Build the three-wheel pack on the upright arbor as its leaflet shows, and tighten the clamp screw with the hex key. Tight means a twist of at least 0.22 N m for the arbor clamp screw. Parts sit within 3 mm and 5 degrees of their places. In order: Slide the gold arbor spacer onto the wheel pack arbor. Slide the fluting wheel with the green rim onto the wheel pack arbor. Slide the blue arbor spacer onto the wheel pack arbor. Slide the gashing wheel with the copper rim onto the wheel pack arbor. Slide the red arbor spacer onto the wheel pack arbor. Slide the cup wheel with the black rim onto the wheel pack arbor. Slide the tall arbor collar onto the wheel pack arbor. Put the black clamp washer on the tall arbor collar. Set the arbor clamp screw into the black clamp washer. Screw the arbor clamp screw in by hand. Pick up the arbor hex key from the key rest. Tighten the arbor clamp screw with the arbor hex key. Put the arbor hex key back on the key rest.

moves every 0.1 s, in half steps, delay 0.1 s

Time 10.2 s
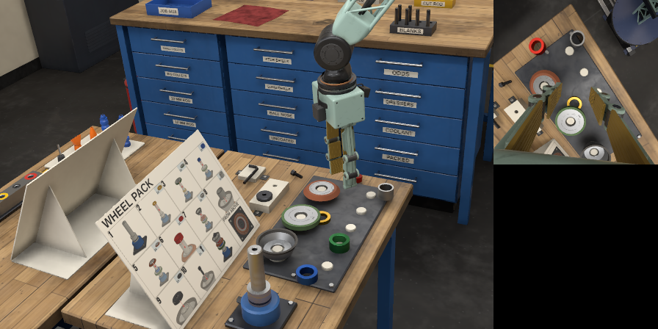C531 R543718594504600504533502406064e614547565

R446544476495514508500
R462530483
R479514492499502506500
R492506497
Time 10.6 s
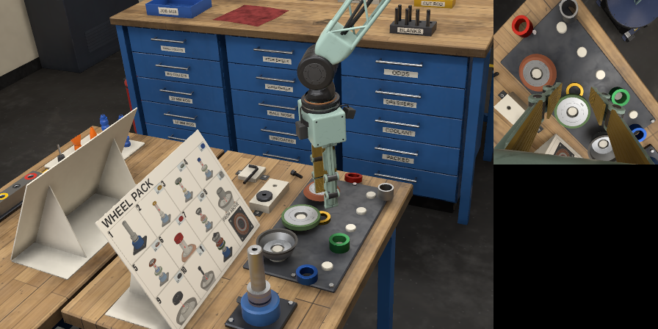C531 R531729588502600501523500403064e604555565

R498500500498500504500
hold
hold
R502508500
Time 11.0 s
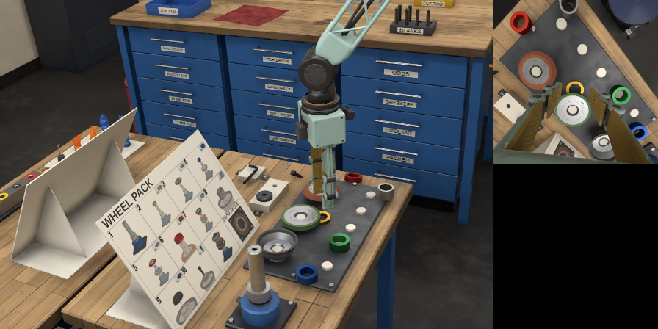C531 R530729588500600500523500403064e604555565

R502520500
R500540502
R500556502
R502556502
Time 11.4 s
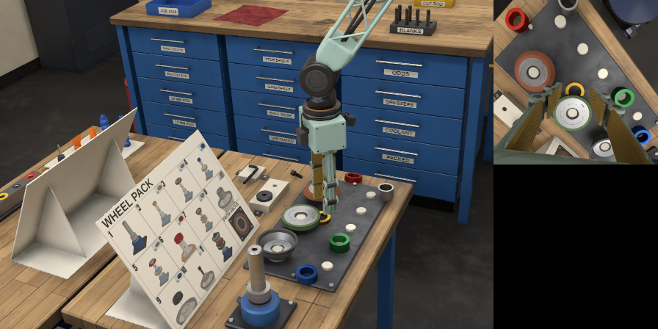C531 R530733588500600500523500403064e602557566

R502542502500502502500
R502524500
R500516500500500502500
R500508500
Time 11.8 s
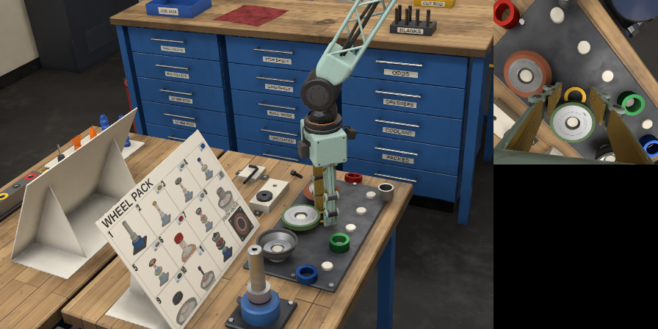C531 R531742589500600500522500402064e597562568

hold
hold
R500500500500500500473
hold
hold
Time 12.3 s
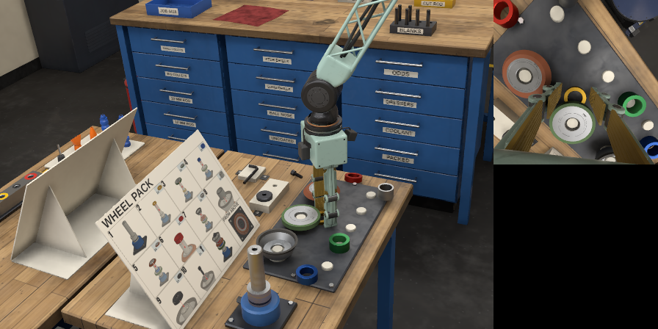C531 R531743589499600500522500402064e597563568

hold
hold
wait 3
R504498502
R508496503
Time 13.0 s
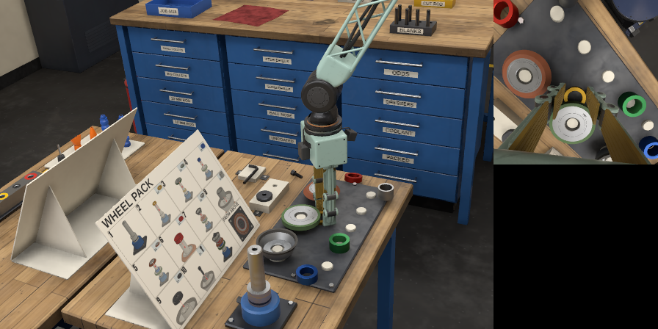C531 R531743589499600500522500402048e597563568

R521496506
R529498508
R531500507
R525498506
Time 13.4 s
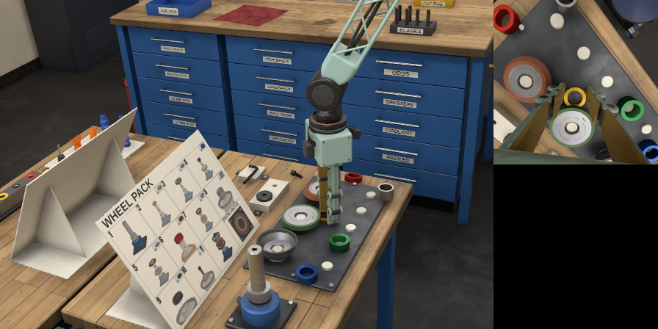C531 R534743590499600500522500402048e599561569

R512488505
R504472500500502498500
R498450494500510498500
R493434489500518498500
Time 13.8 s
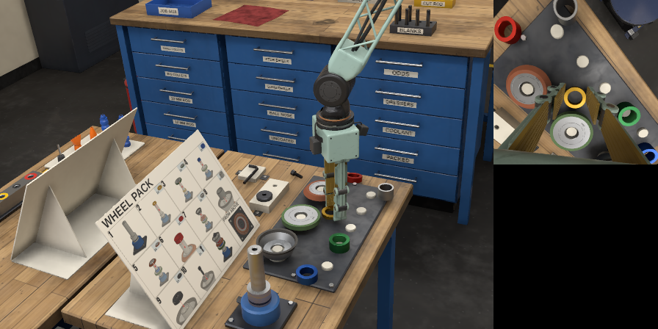C531 R538740591499600500522500402048e602558569

R486430475500528498500
R477436462500534498500
R470452450500538498500
R467464445500538500500
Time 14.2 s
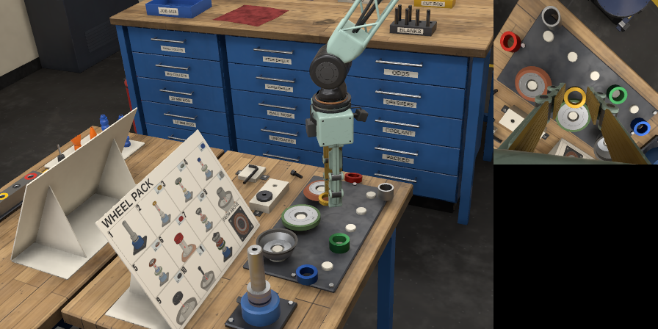C531 R535727586499600500503500400048e608551563

R467472447498538500500
R469472446498538500500
R470474450498538500500
R470476450498538502500
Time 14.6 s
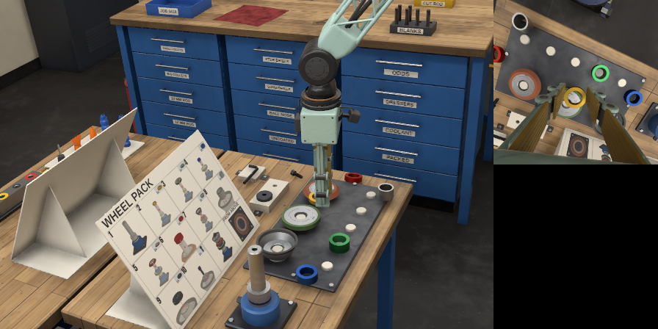C531 R528719575500600501475501403048e608550556

R472476452498536502500
R474476452498536500500
R474476454498538500500
R474478454498538500500
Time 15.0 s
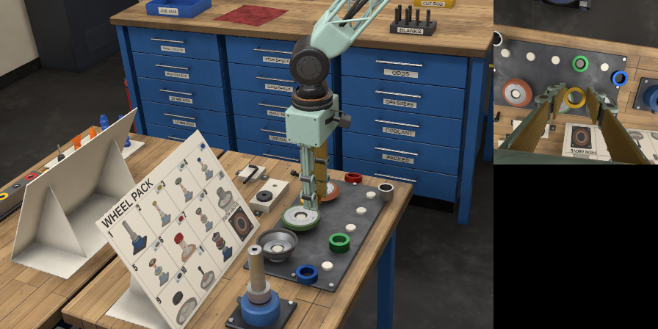C531 R523715566499600501453500412048e607549549

R472478456498538502500
R472478456498538500500
R474478456498538500500
R474478456498538500500
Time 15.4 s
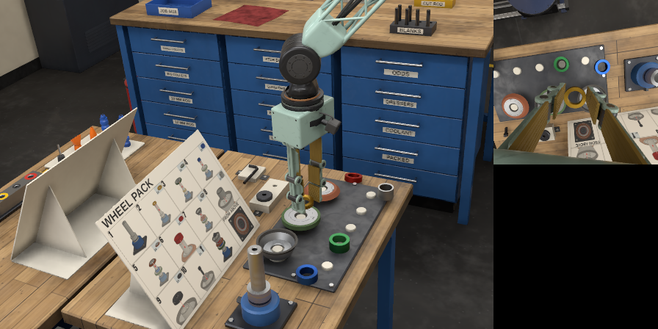C531 R517710556500600501428500431048e607549544

R476476454498538500500
R474476456500538502500
R474478454500538500500
R472478454498538500500
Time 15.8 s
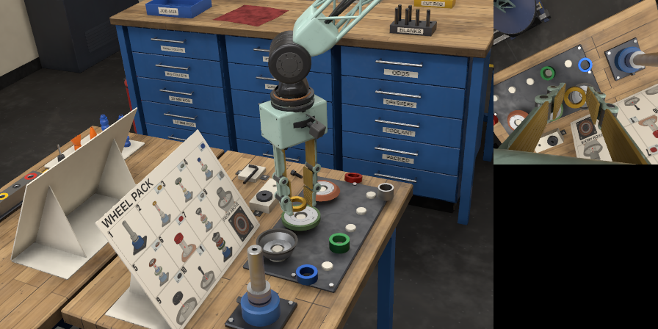C531 R512705546500600500411500454048e606549539

R472478454498538500500
R472476454498536502500
R474476452500538502500
R472478452498538500500
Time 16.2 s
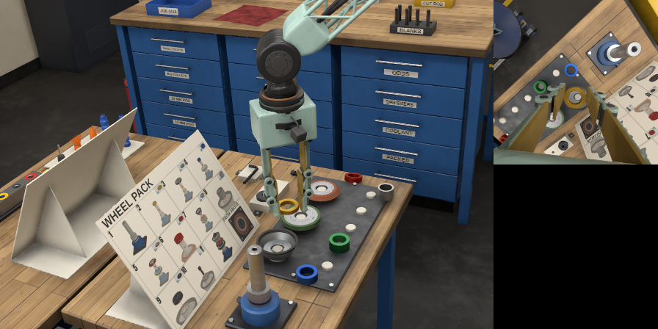C531 R506700537500600500402500480048e604550534

R472478450498538500500
R470478450498538500500
R467478445500536502500
R465482443500536502500
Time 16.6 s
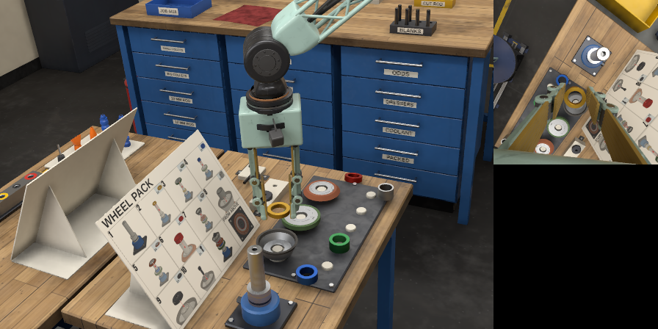C531 R500695527500600500400500508048e602552529

R465490437498538500500
R460500433498538500500
R460508433498534502500
R465508439500528502500
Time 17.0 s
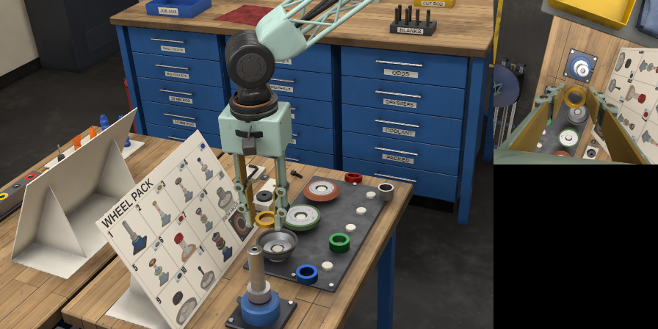C531 R492693514500600500406500535048e598557522

R472506454498516502500
R481504467498506502500
R491502485
hold
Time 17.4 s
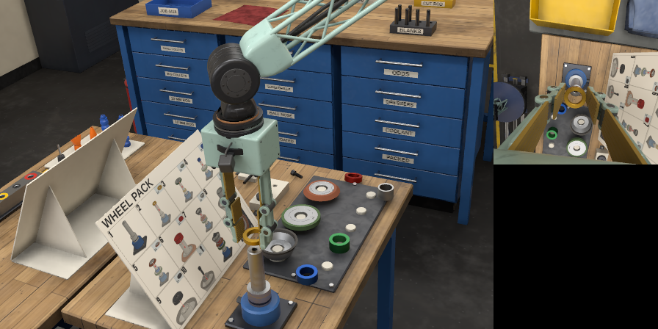C531 R486694504501600501412500547048e593562517

hold
hold
R502512500
R502522500
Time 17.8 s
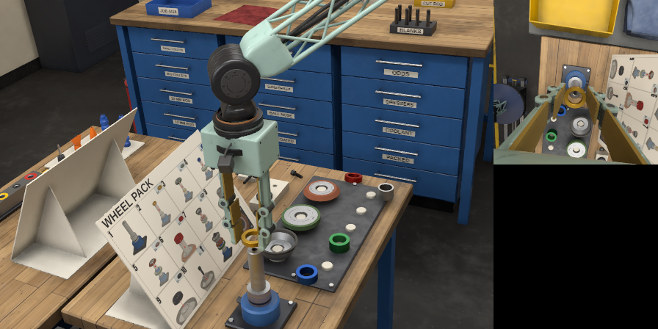C531 R486694503500600500412500547048e593562517

R500528500500502500500
R500524500
R500524500
R500528500
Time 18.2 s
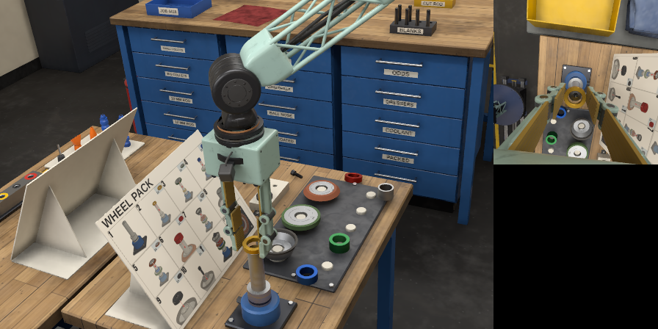C531 R486699503500600500412500548048e592564516

R500540500
R502558500
R502568500
R502570500
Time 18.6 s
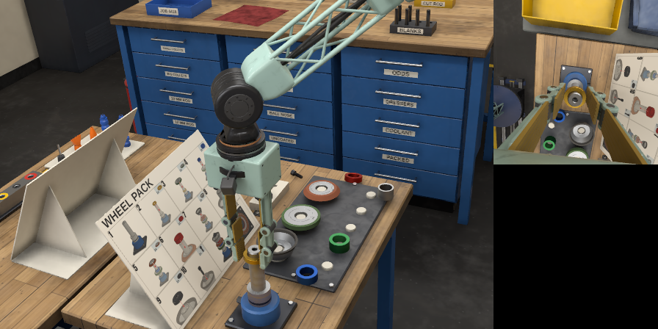C531 R486707503499600500412499548047e589566516

R502568500
R502562500
R502548500
R502530500500500502516
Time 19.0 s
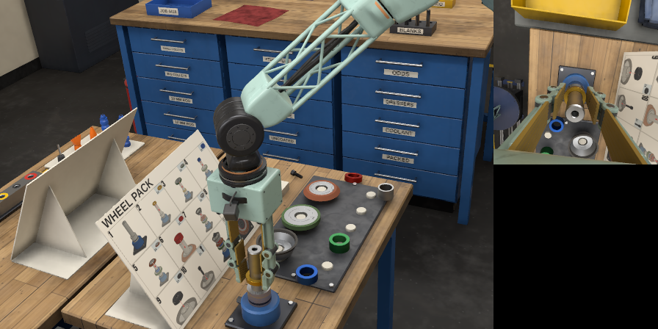C531 R486721503500600500412500548047e584572515

R502512500
hold
hold
hold
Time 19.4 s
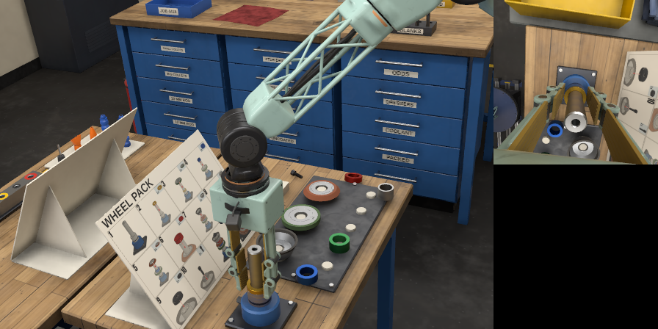C531 R486724503499600501412499548051e583573515

hold
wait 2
R500488502
R502474506
R508460525496504502500
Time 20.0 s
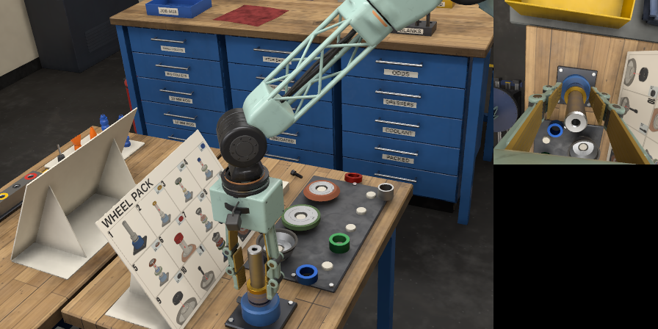C531 R486724503499600500412499548064e583573515

R516458549494508504540
R525470578489514509540
R534490595485518513540
R537504607483522515539
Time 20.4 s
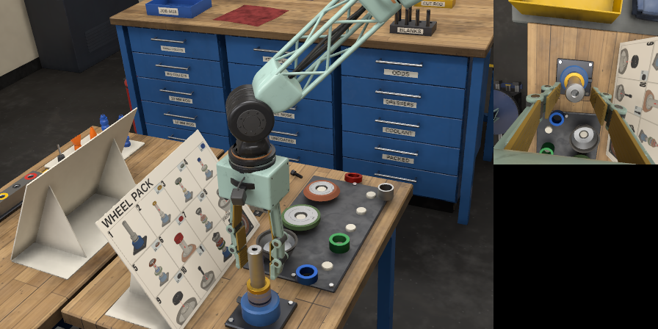C531 R489716512495600497415498553075e590565522

R537504609483524517500
R537502607481526518500
R537504603481526518500
R534504597481524518500
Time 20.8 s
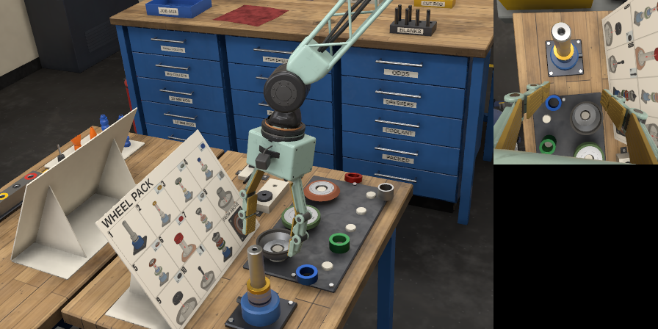C531 R497717534481597487426495567114e599555539

R531504588483522515500
R529504584485522515500
R529504578487520513500
R526506576489518513500
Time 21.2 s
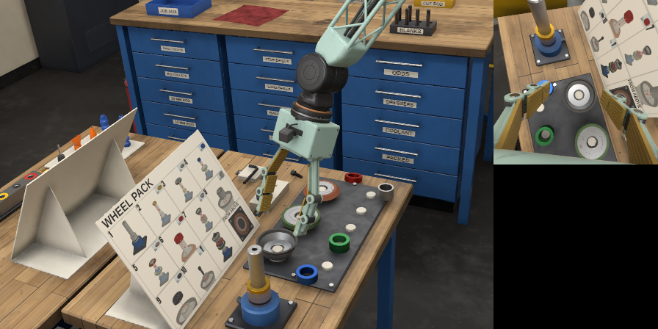C531 R503718553466592479438495579114e607550554

R527508578489518511500
R529512582487518511500
R529516582487518513500
R526528576489516511500
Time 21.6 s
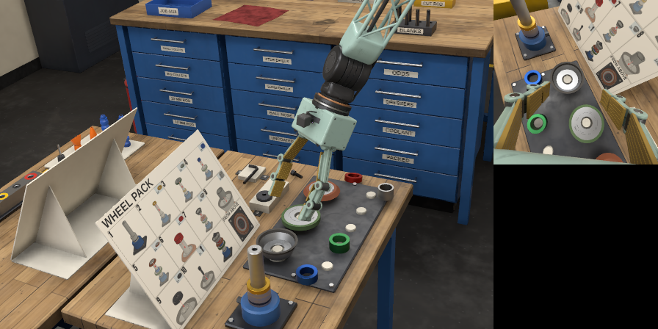C531 R509719567456587477449497586114e611550567

R521536564493512509500
R514534547496508504500
R508522527
R505508510
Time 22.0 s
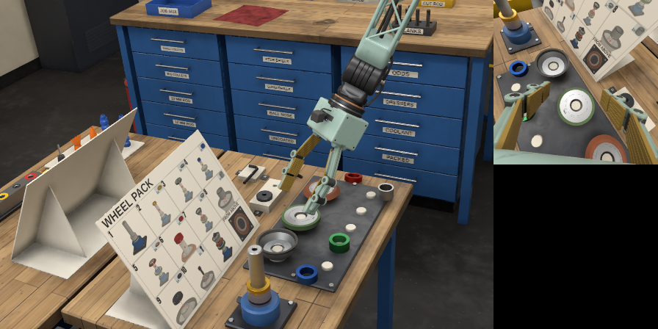C531 R514726583447581475458500591114e611554579

R500504502502500500500
hold
hold
R500510500
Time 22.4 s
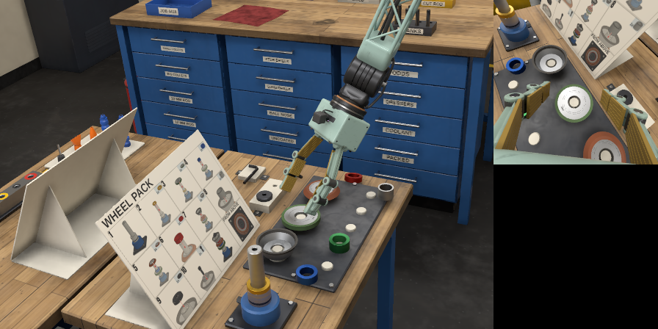C531 R515727584447581476458500591114e610555580

R500524500
R498542500
R498550500
R498544500
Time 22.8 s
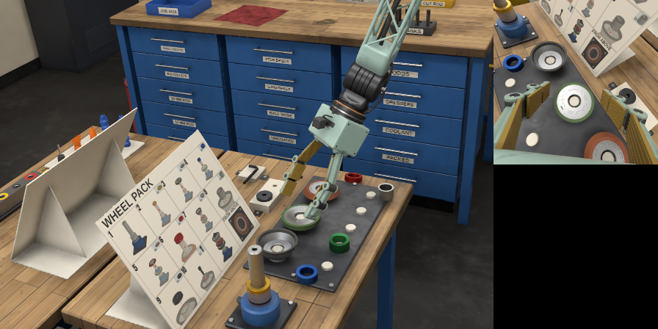C531 R515732584447581476458500591114e607558581

R498532502
R502520500
R500516500
R500510500
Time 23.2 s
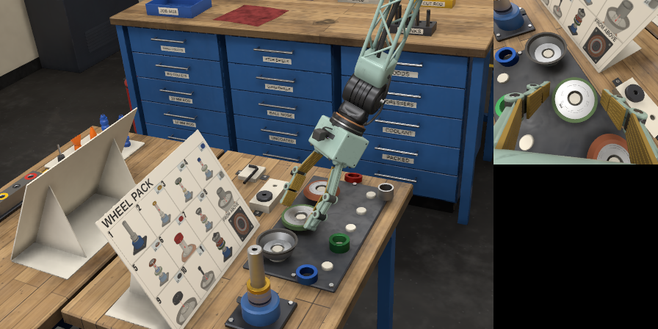C531 R514739584447581476458500591114e603563583

hold
hold
R500498500500500498473
hold
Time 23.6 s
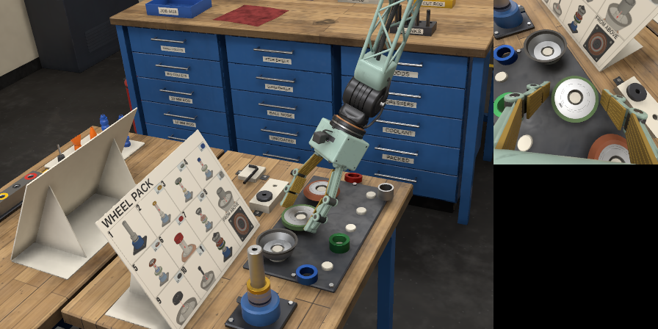C531 R514740584447581476458500591114e602564584

hold
hold
hold
hold
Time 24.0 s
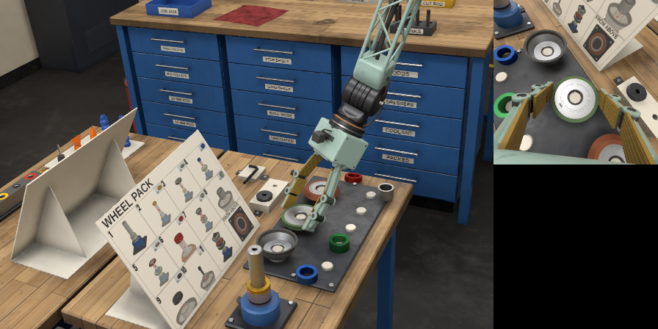C531 R514740584448582476458500591099e602564584

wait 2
R500494500
R500482500
R500464500
R500448498
R496428482500498500500
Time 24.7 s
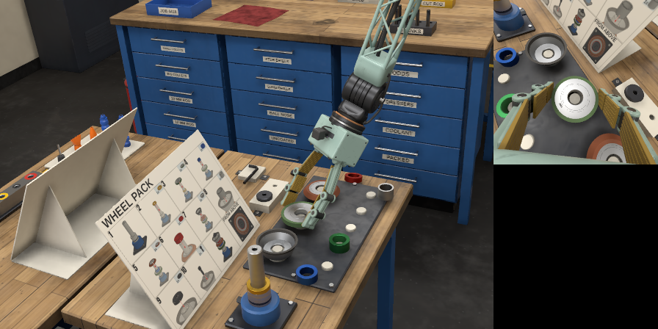C531 R514738584448582476458500591099e604561583

R489414463500496500500
R481420437
R469434416500496500500
R464442405500494500500
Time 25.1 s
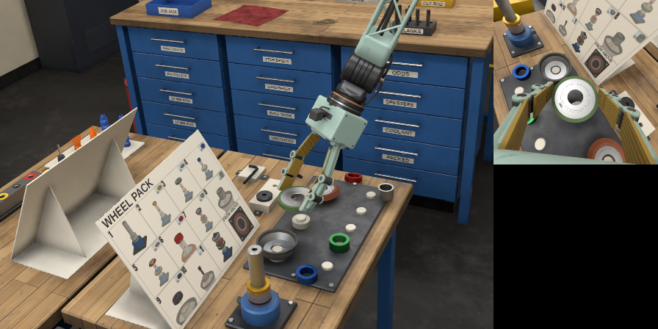C531 R512721577448582475457500590099e612551574

R466440403
R468440406498494502500
R468442406498494502500
R468444404498494500500
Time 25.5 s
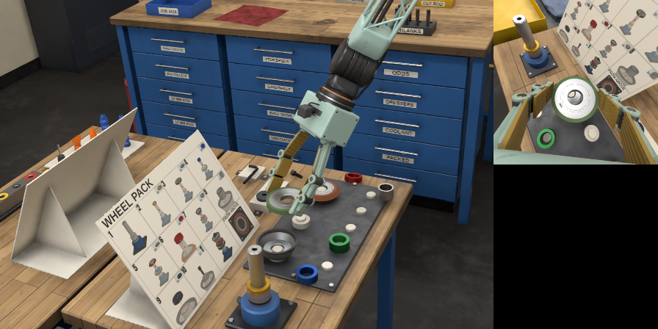C531 R505709558449582475454499589099e615545559

R466448403498494500500
R463454399498494502500
R463462397498494502500
R463472393
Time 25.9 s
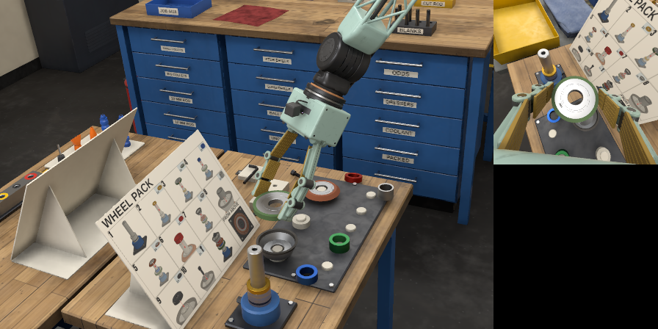C531 R498699538451583473451500587099e617541547

R463482393498496502500
R465492399496496502500
R468498410496496502500
R476500434
